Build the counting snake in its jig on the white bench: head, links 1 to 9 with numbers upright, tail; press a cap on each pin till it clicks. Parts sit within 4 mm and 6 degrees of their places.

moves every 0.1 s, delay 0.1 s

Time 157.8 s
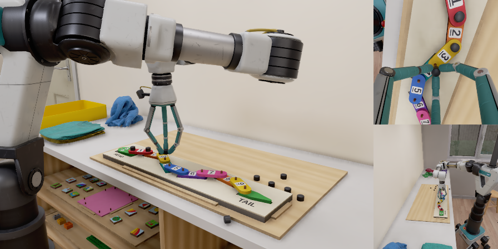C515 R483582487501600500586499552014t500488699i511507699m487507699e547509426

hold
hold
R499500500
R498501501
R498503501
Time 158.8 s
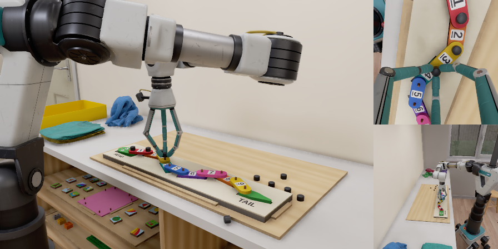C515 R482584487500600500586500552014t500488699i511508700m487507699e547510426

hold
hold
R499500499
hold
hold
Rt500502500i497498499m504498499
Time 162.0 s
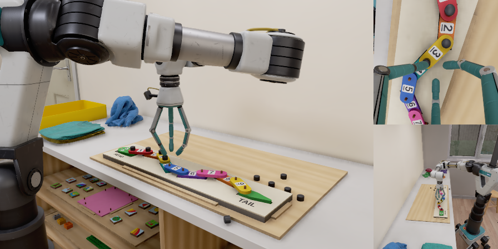C515 R488583490499600499586501552034t500475701i520511699m480511700e547509424

R519477492501503499500t500502499
R534487487500506499500t500504498
R550495484500508500500
R562498481500509500500
R568498479500510500500t500500499
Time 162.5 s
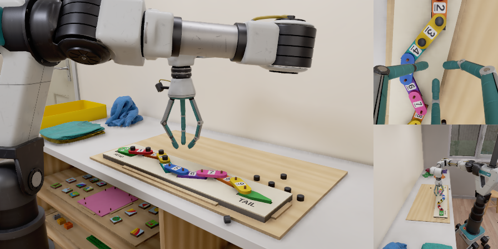C515 R500577486500600500589500546032t500478700i520511699m480511700e549503415

R570498478500510499500
R570498478500510499500
R570499478500510499500
R571499478500511500500e493476460
R571499478500511500500
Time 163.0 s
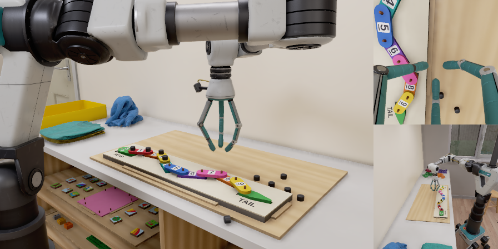C515 R528577477500600500594500534032t500477699i520511699m480511700e549490393

R571499478500511500500
R570504478500510499500
R569511479500510499500
R563521480500509499500
R554530483500508499500
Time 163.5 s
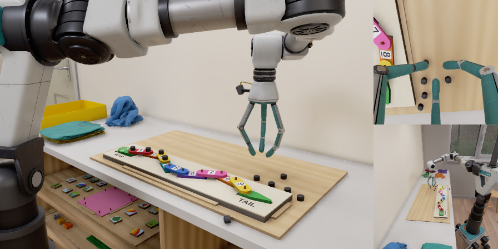C515 R556579468499600500598501520032t500477699i520511699m480511700e546483383

R539532487500506499500
R523527492
R510518496
R503509498
hold
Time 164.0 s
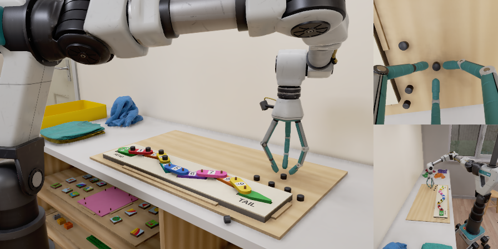C515 R569590463500600499599501513032t500477699i520511699m480511700e546484383

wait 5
R498498500
hold
hold
R498505500501500500500t500504500i496498500m505497499
R498510501
R498512501t500504500m505497500
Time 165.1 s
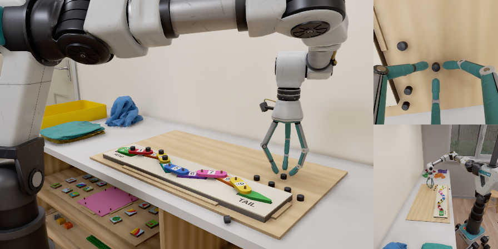C515 R569591464500600500599500513031t500478699i519511699m481511700e546484384

R498508501t500504500i496498500m504498500
Rt500504500m503498500
Rt500504500i496498500m504497500
R499499499t500504500i496498500m504498500
R499498499t500504500m504498500
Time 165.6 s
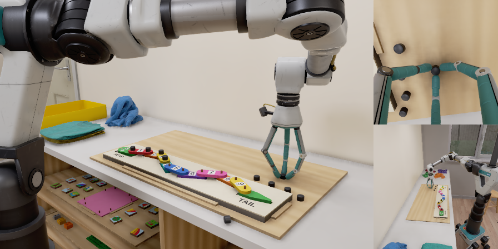C515 R569594464500600500599500513016t500485699i513507699m488507699e546485385

R497491499t500502499i497499499m503498499
R494482500t500503499i495497498m505496498
R482469501
R468459502t500503499m505497498e496493488
R451459504m505498498e496494488
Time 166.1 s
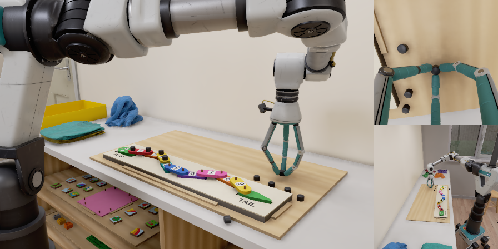C515 R567590464500600500599500513014t500486699i512507699m489506700e546483383

R437466505
R428479506
R424489506
R422496506
R422498507
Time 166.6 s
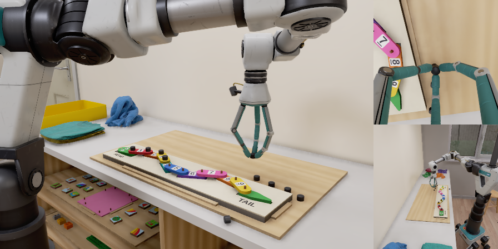C515 R544579467501600501599499513014t500486699i512507699m489506699e545482381

R422498507
R422499506
R422500506
R423501506
R426504506
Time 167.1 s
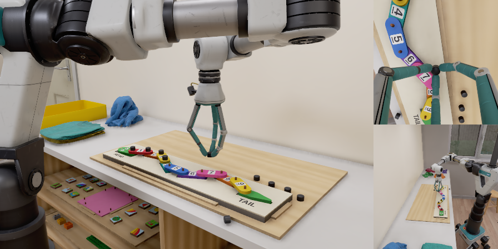C515 R514578471501600500599499513014t500486699i512507699m489506699e548488391

R432507505
R446507504
R461506502e499519529
R478503501e499508515
R489501500e500499505
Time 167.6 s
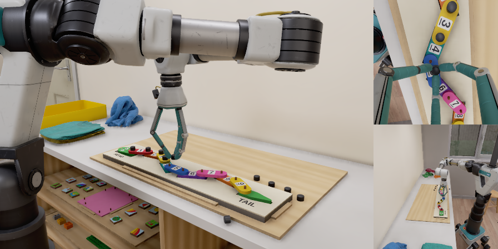C515 R489581474500600500599500513014t500486699i512507699m489506699e550502409

Re500497499
hold
hold
R499500499
R499502498
R499504498
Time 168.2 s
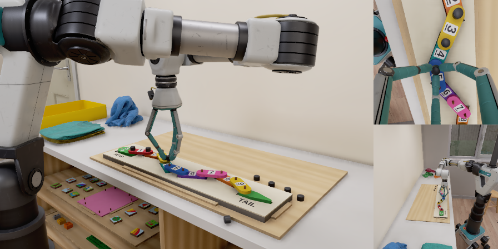C515 R487582474500600500599500513014t500486699i512507699m489506699e549502412

R499505498
R499506499
R499507499
R499508499
R499507499
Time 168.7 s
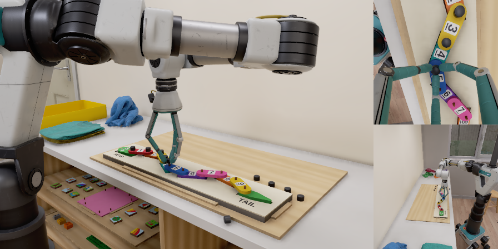C515 R487584473500600500599500513014t500486699i512507699m489506699e549503412

hold
hold
hold
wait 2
R498500499
hold
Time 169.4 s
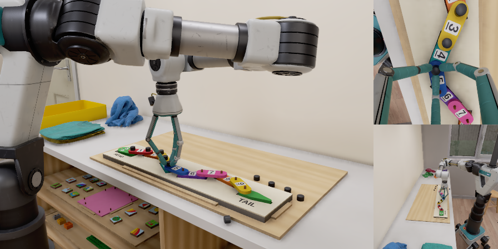C515 R487586473500600500599500513014t500486699i512507699m489506699e549503412

hold
Rm504496498
R499500499
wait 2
Rt500502499i498499499m502499499
Rt500501500i500500501m500501500
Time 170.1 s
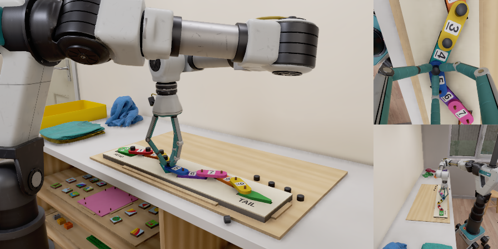C515 R487586473500600500599500513014t500486699i512507699m489506699e549503412

Rt500499500i501500500m499501500
Rt500498500i501501500m498501500
R499497499t500497500i502501499m498501500
R499494499t500497500i503502500m497501500
R500489500t500494500i506503500m494504500
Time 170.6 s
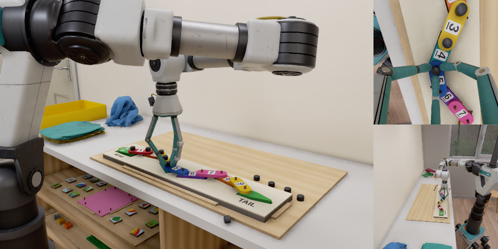C515 R487586473500600500599500513018t500484699i514508699m487507699e549503411

R502486500
R508487502i503502500m496503500
R514491502
R515498502
R512503502
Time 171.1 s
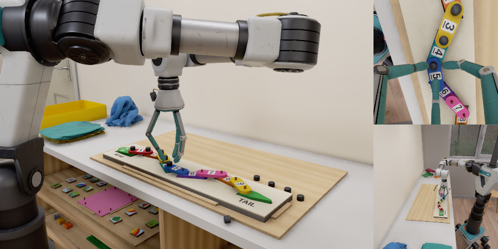C515 R489582474500600500599500513031t500478699i519511699m481511699e550501410

R506508501
R502510500
R500511499
R500513499t500499501
Rt500498502
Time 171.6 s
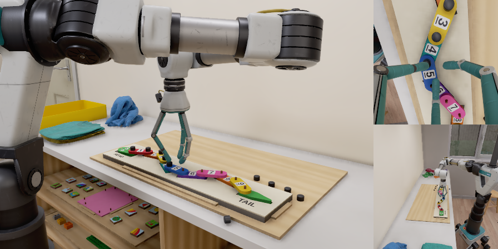C515 R492584474499600501599501513031t500479698i519511699m481511699e550500407

hold
Rt500495503
R502511499t500494504
hold
Rt500493504
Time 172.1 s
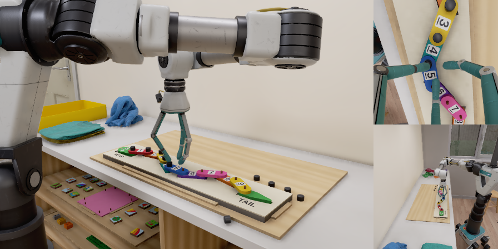C515 R491584474498600501599502513030t500481697i519511699m481511699e550500407

R502510499t500493504
R502506499t500492505
R501500499t500492505
R501492499
R499488499t500493503
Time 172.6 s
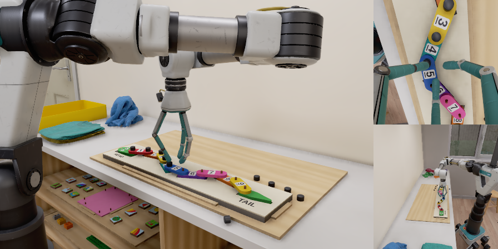C515 R492583474498600501599502513032t500478701i519511699m481511699e550500406

R498485499
R497485499500500499500t500502498
Rt500505497
hold
hold
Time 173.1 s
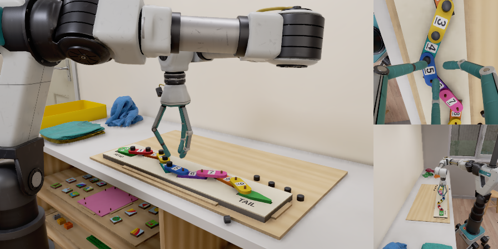C515 R492579474500600500599500513033t500476700i519511699m481511699e550499407

hold
B499499499
B493494490
B481486473
B467477455
B458470442
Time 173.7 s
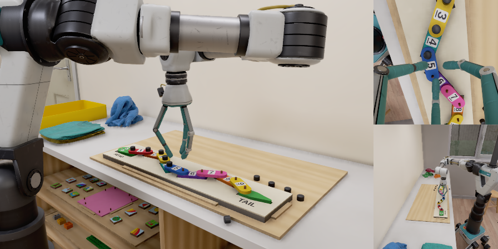C515 R495579469500600500600500510032t500477700i519511699m481511699e551499399

B455468438
B458471443
B466478454
B480487472
hold
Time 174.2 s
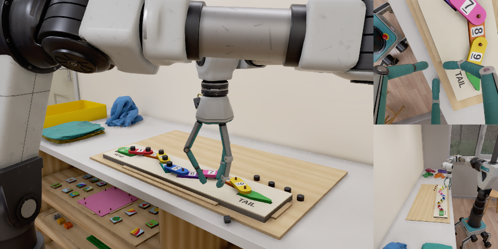C515 R516580423499600501599501490032t500477700i519511699m481511699e556499346

hold
hold
hold
hold
hold
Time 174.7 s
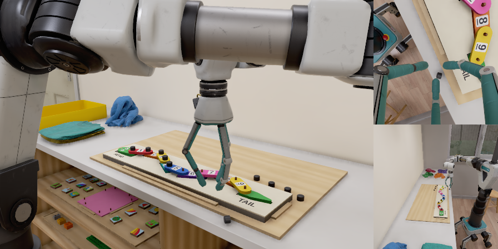C515 R515579421500600500599500488032t500477700i519511699m481511699e555500343

hold
hold
hold
hold
R499498498500495500500
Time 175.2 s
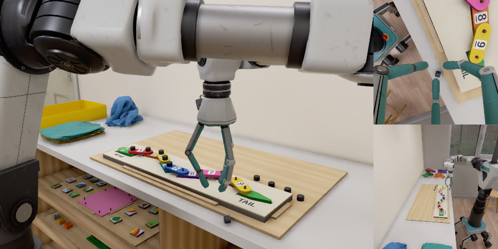C515 R516579421500600500599500488032t500477700i519511699m481511699e555499342

R500498496500489500500
R502498492500478500500
R503499489500468500500
R505505486500458499500
R506513485500453499500
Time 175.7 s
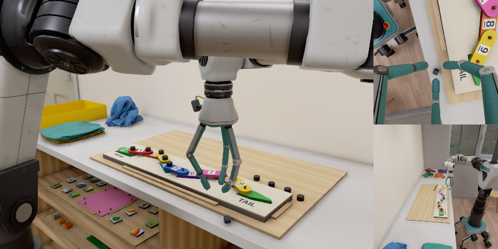C515 R517579418500600500599500513032t500477700i519511699m481511699e555498339

R506525484500451500500
R506534485500454500500
R505533488500463500500
R503526491500474500500
R500515495500485500500
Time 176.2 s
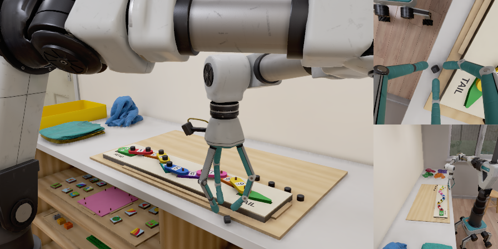C515 R520590413500600500574500567032t500477700i519511699m481511699e553495334

hold
hold
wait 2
R499496500500503500500
R499494500500508500500
R498493500500517499500
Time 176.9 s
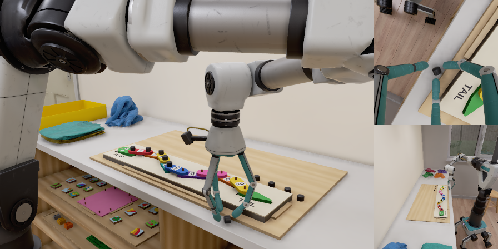C515 R520593412500600500568500573032t500477700i519511699m481511699e553495333

R497494499500525499500
R497496499500532499500
R497498499500536500500
R497500499500536500500
R497502499500534500500
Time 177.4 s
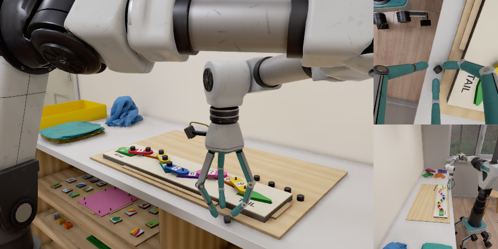C515 R520591412500600500588500547032t500477700i519511699m481511699e553495333

R497504499500527500500
R498504499500520500500
R498503499
R498501500500506500500
hold
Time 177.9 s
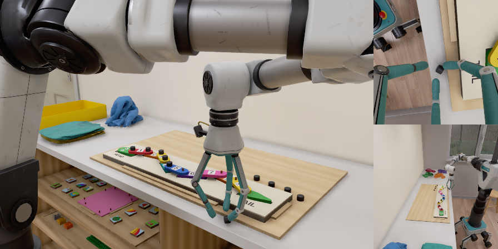C515 R519592412500600500599500513032t500477700i519511699m481511699e553495334

hold
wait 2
R499500499t500502499i499500500
R498502499t500506499i495497499m505497499
R498504499t500503500i499499500m501499500
R498505499t500502500i498498500m502498500
